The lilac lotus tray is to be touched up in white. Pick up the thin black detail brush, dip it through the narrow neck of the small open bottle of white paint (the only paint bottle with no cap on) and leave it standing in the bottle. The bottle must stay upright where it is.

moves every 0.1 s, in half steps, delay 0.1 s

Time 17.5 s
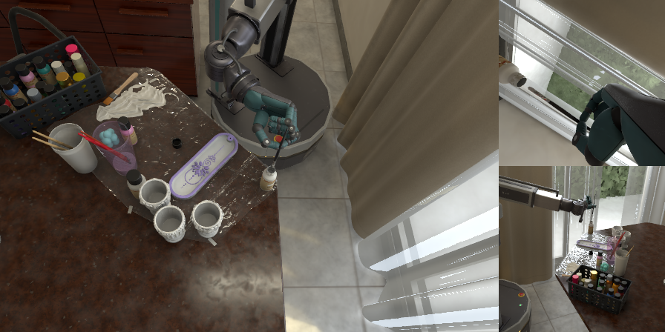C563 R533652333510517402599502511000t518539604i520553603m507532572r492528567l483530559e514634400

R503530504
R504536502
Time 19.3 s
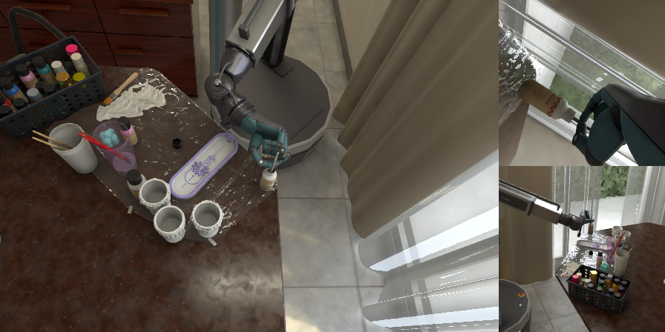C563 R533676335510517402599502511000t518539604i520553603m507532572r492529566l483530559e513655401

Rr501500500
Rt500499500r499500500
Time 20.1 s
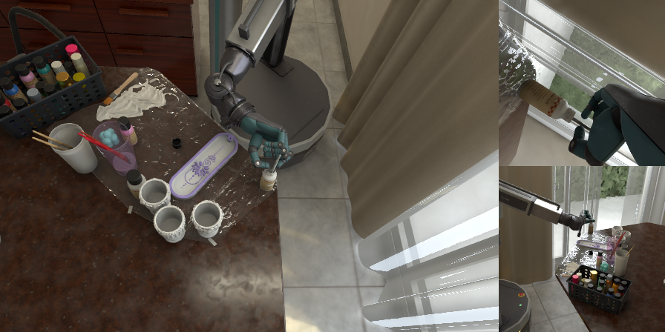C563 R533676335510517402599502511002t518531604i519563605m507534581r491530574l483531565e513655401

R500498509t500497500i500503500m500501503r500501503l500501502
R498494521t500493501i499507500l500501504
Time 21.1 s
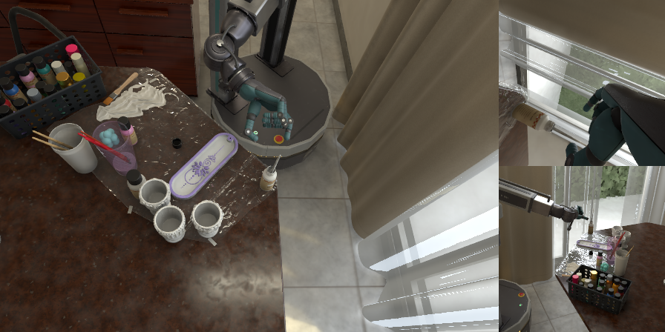C563 R531668353509538408599502511039t515508617i515588618m507536586r491531579l482532570e513639414

R498478526519500503500i501502500
R498482521517500502500
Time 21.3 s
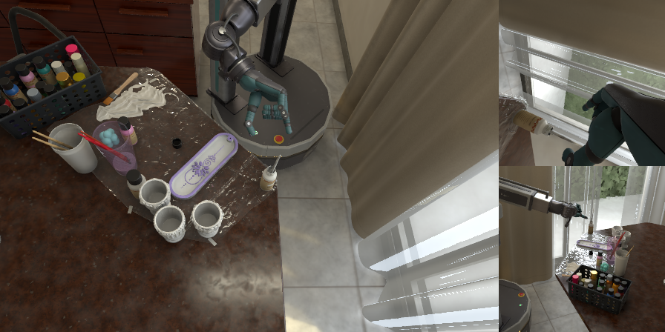C563 R531666356509546412599502511045t515503622i515591622m507536586r491531579l482532570e513634416

R500488513511500501500t500499500
Rt499499500i500501500
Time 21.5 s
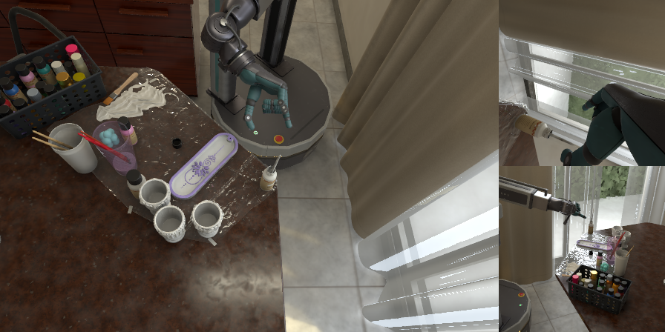C563 R531664359508551415599502511046t516503622i515592622m507536586r491531579l482532570e514630417

hold
hold
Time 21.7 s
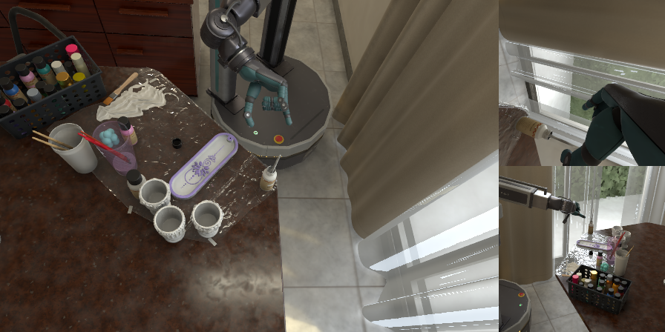C563 R531663360508553416599502511047t516502622i516592622m507536586r491531579l482532570e513629417

hold
hold
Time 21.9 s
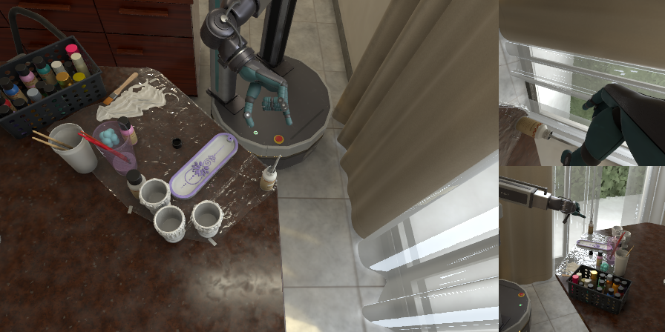C563 R531663360509553416599502511048t515502622i516593622m507536586r491531579l482532570e513629417

hold
R503500499
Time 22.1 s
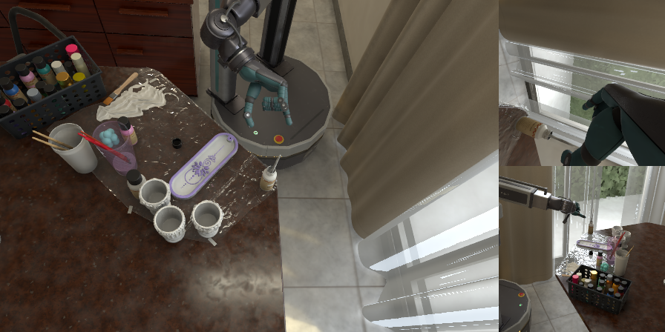C563 R531663360509553415599502511048t515502622i516593622m507536586r491531579l482532570e513629417

hold
hold
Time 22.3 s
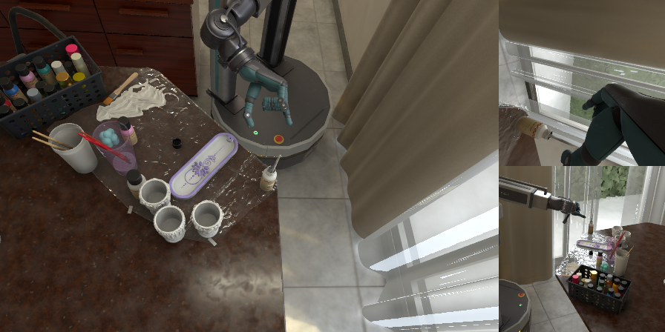C563 R531663360509553415599502511048t515502622i516593622m507536586r491531579l482532570e513629417

R503500499
hold
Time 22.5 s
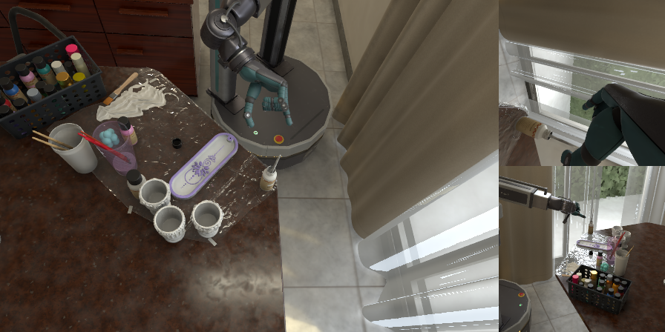C563 R531663360509553415599502511048t515502622i516593622m507536586r491531579l482532570e514629417

hold
hold
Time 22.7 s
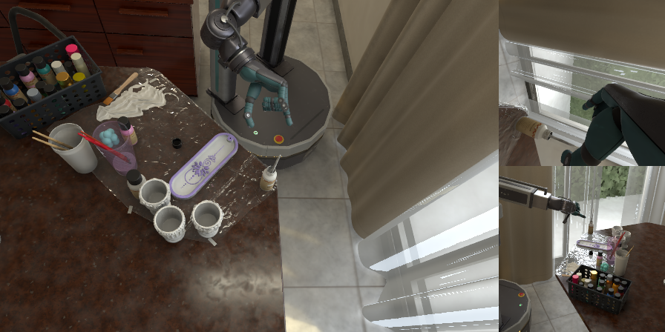C563 R531663360509553415599502511048t515502622i516593622m507536586r491531579l482532570e514629417

hold
hold
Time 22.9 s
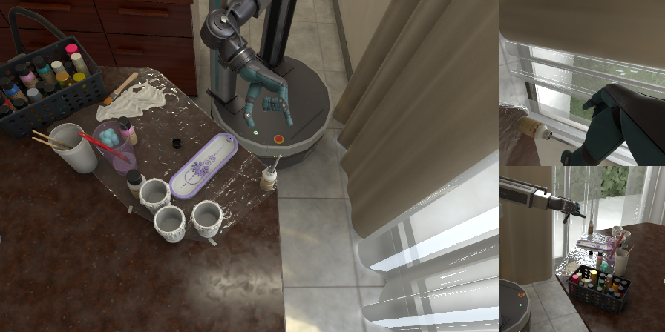C563 R531663360509553415599502511048t515502622i516593622m507536586r491531579l482532570e514629417

hold
hold
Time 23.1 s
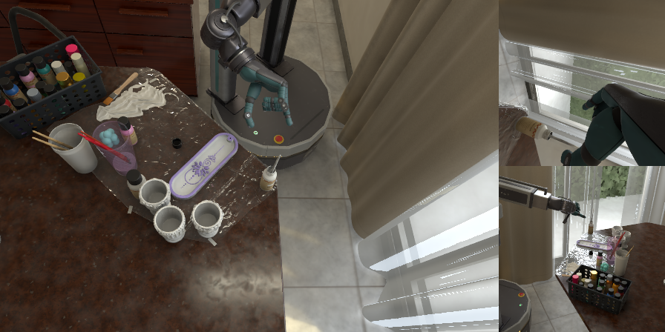C563 R531663360509553415599502511048t515502622i516593622m507536586r491531579l482532570e514629417

hold
hold
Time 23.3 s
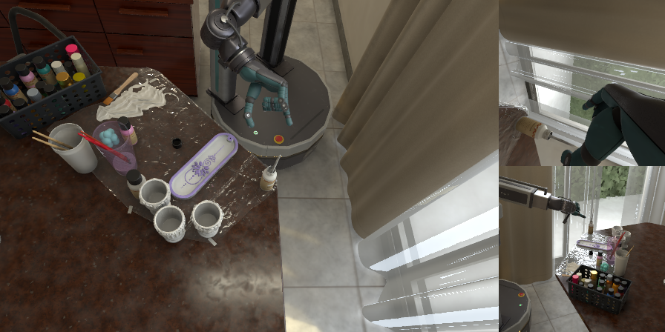C563 R531663360509553415599502511048t515502622i516593622m507536586r491531579l482532570e514629417

hold
hold
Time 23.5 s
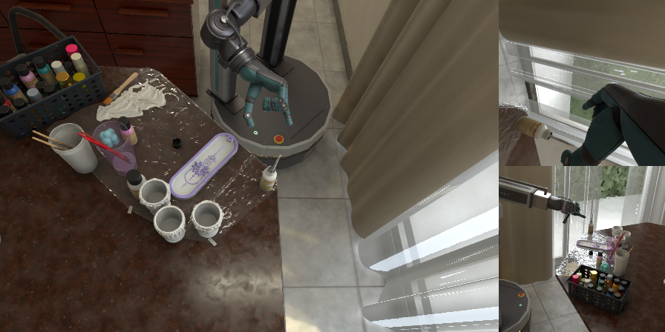C563 R531663360509553415599502511048t515502622i516593622m507536586r491531579l482532570e514629417

hold
hold
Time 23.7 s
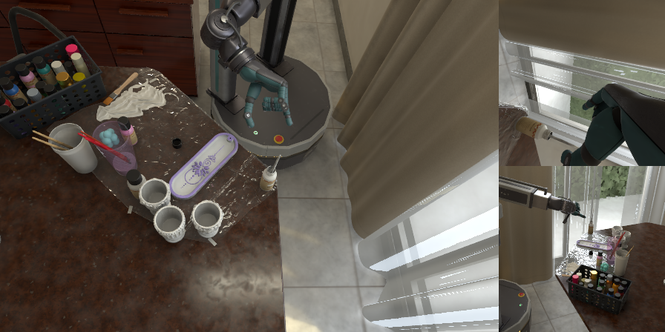C563 R531663360509553415599502511048t515502622i516593622m507536586r491531579l482532570e514629417

done
